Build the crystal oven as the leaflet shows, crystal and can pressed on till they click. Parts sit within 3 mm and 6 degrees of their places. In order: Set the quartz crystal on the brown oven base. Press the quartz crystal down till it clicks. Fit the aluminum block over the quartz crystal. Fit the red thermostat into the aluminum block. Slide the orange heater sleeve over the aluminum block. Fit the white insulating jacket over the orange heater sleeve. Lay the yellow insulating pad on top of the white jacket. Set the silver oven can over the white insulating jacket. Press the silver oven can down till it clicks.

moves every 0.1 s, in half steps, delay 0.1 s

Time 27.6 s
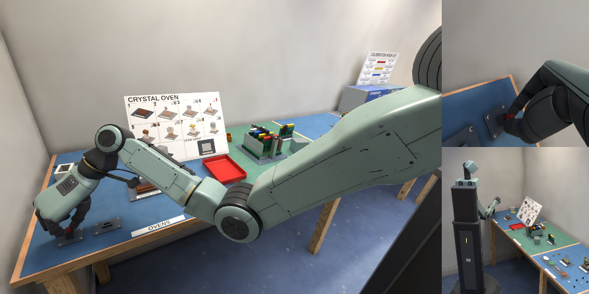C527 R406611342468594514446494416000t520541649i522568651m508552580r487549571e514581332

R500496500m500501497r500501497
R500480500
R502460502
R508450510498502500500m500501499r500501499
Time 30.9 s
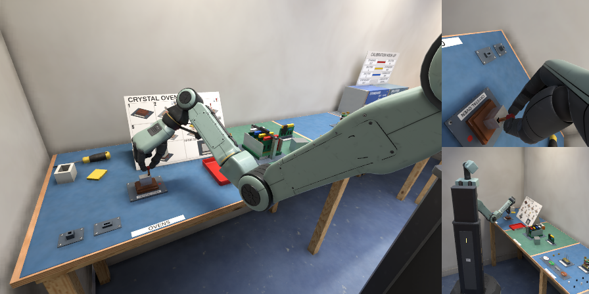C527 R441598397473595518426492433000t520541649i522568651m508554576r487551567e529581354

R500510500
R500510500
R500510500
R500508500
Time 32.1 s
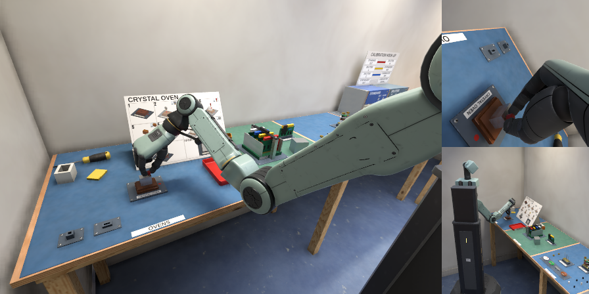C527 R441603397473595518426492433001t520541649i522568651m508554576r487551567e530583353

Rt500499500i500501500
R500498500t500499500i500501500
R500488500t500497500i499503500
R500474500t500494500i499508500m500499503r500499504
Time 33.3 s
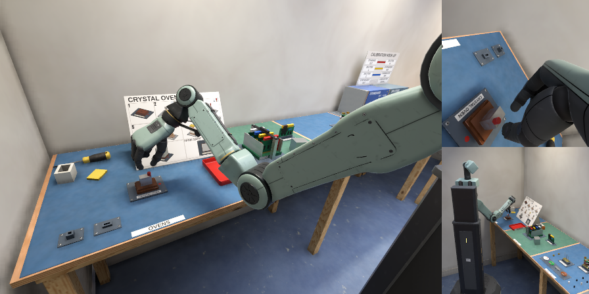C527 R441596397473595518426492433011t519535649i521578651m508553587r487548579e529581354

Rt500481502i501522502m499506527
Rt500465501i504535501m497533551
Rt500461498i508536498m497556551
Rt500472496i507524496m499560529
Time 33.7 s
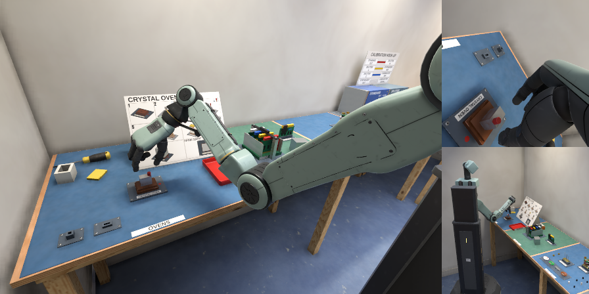C527 R441596397473595518426492433047t519515651i522601653m506561621r487548580e529581354

Ri506511497m504541507
Rm503520500
hold
hold
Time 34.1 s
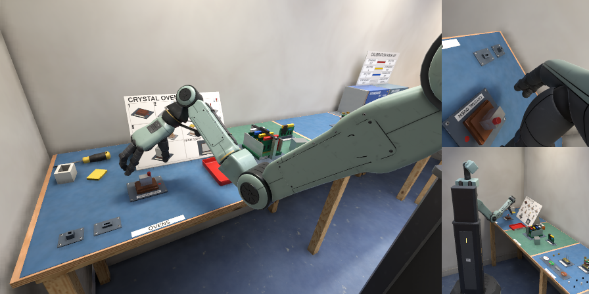C527 R441596397473595518426492433115t519488647i530623650m507623650r487548580e529581354

hold
R500494500
R500480500e498480502
R500464500e498462500
R502456500e500456500
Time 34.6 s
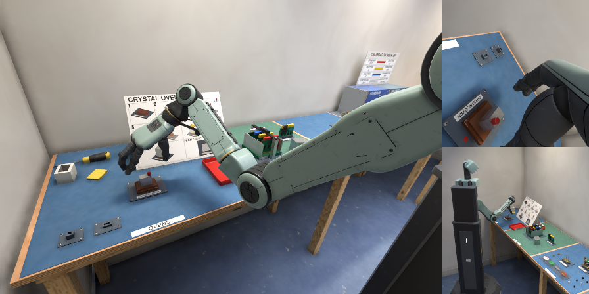C527 R441592397473595518426492433115t519487647i531622650m508626650r487548580e528577355

R502462498e500460500
R500476498e500472500
hold
R500500500
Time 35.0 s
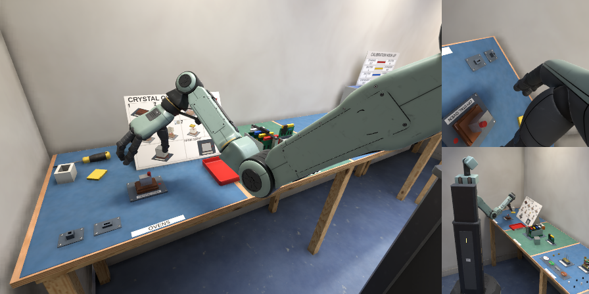C527 R442586397473595518426492433115t519487647i531622650m508626650r487548580e529571354

hold
hold
hold
hold
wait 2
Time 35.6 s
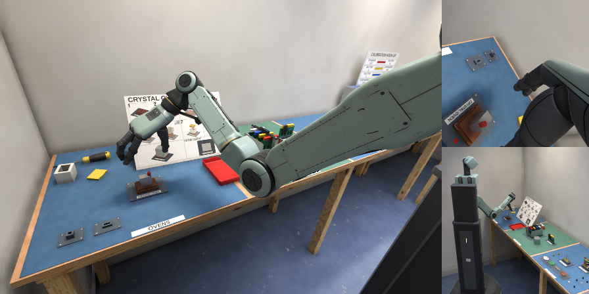C527 R442586397473595518426492433115t519487647i531622650m508626650r487548580e529571354

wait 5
R500500498
R498500498 B500500499
R500500498 B501500498
R500500498500498500500 B501500497
R500500496 B501500496
R500500494 B502500494
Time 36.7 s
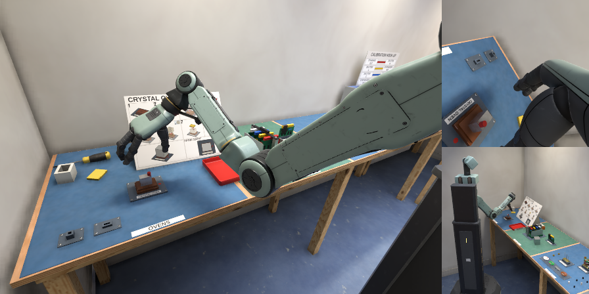C527 R442586397473595518426492433115t519487647i531622650m508626650r487548580e529571355

R500500492 B502500493
R498500490500498498500 B502500493
R498500486500496498500 B503500493
R496500484500496500500 B503500492
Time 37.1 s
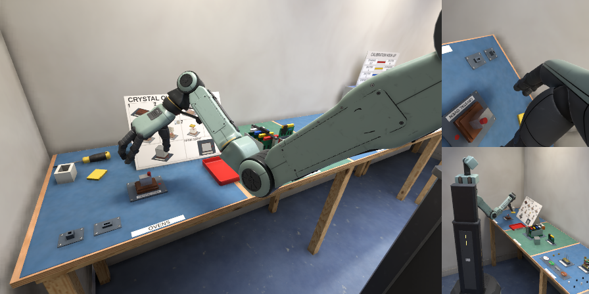C527 R442586398474595518425492434115t519487647i531623650m508626650r487548580e529571355

R496500484 B503500491
R497500482500498500500 B503500490
R497500480500496500500 B504500489
R495500478500496500500 B504500488
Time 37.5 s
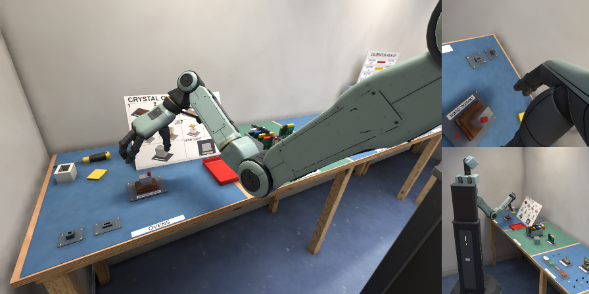C527 R443586399474595519425493434115t519487647i531623650m508626650r487548580e528572355

R495500478500496500500 B504500487
R495500476500494500500 B505500487
R495498474498494500500 B505500486
R493500470498494500500 B505500485
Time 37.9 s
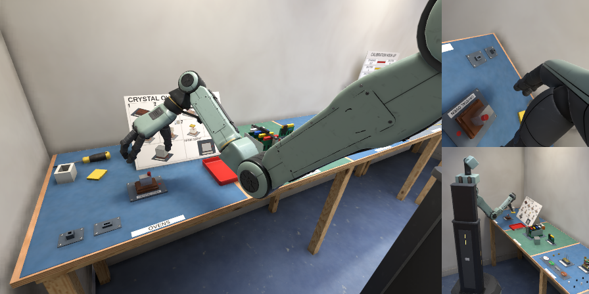C527 R443586399474595519425493434115t519487647i531623650m508626650r487548580e528573356

R493500470500494500500 B505500484
R493500468500494500500 B506500484
R491500466500494500500 B506500483
R489500466500494500500 B506500482
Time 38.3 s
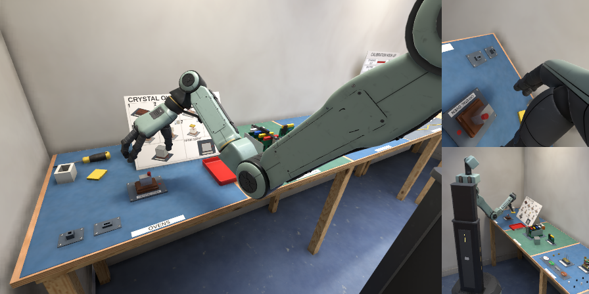C527 R444586400474595519425492435115t519487647i531623650m508626650r487548580e527574356

R491500466500494500500 B506500482
R491500464500492500500 B506500481
R489500460500492500500 B506500480
R489500460498492500500 B507500480
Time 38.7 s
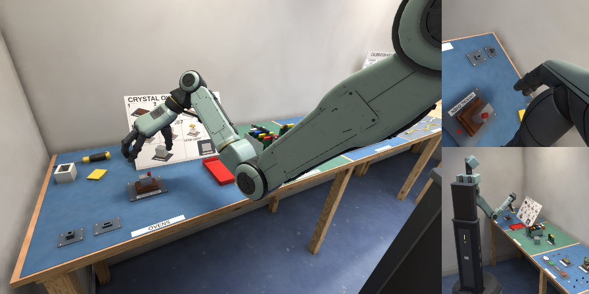C527 R444586400474595519424493435115t519487647i531623650m508626650r487548580e526576357

R489500458498492500500 B507500480
R489500458500492500500 B507500479
R489500456500492500500 B508500478
R489500456500492500500 B508500478
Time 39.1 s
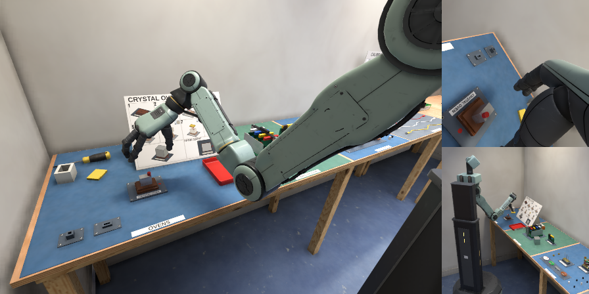C527 R444586401475595519424493435115t519487647i531623650m508626650r487548580e526577357

R485500454500492500500 B508500477
R485500454498490500500 B507500477
R487500454498490500500 B508500477
R487500452500490502500 B508500477
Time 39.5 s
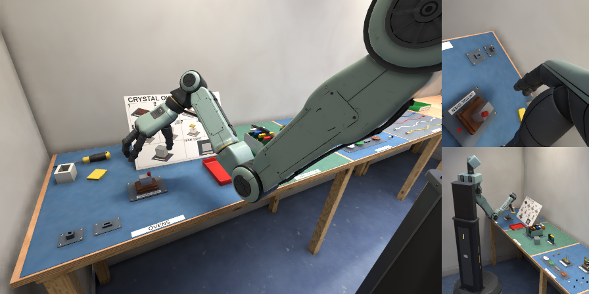C527 R444586401475595519424493436115t519487647i531623650m508626650r487548580e525579358

R486500450500490500500 B508500476
R486500450498492500500 B508500476
R486498450498492500500 B508500476
R487500450500490500500 B508500475
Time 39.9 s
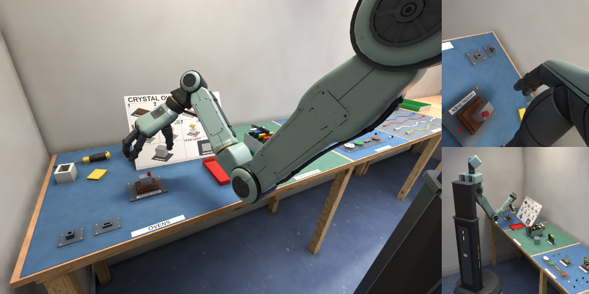C527 R444586401475595519423492436115t519487647i531623650m508626650r487548580e524581359

R487500450500490500500 B509500475
R486500450500490500500 B509500475
R484500447500488500500 B508500475
R484502445498488500500 B508500475
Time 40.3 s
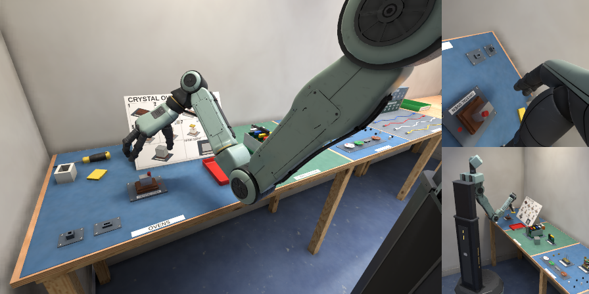C527 R444585401475595520423493436115t519487647i531623650m508626650r487548580e523582360

R486500448498490500500 B509500476
R486498448500490500500 B509500475
R484500447500490500500 B508500475
R486502450498490502500 B508500475
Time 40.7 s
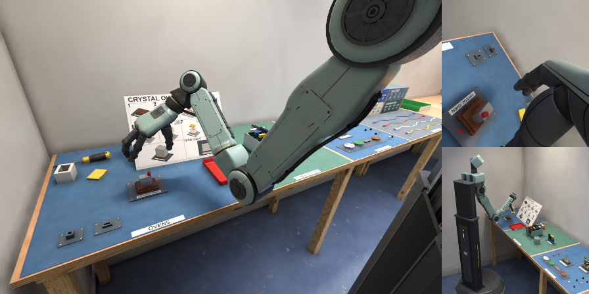C527 R444585401475595519424493436115t519487647i531623650m508626650r487548580e523583361

R488500448498490502500 B509500476
R486498448500490500500 B509500476
R484500449500490500500 B508500476
R484502449498490500500 B508500476
